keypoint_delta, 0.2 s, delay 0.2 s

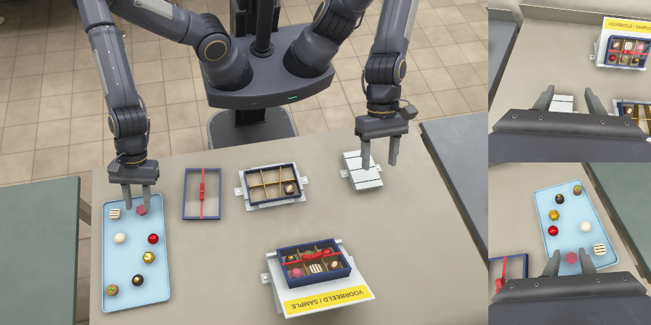R -252 797 273, -2 79 -62, -100 0 4, 36. L 354 704 356, 12 74 -66, -98 0 -18, 60. Camera 851, 2 89 45, 100 -3 0

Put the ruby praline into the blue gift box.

R499511498500500501500500500 L500500500
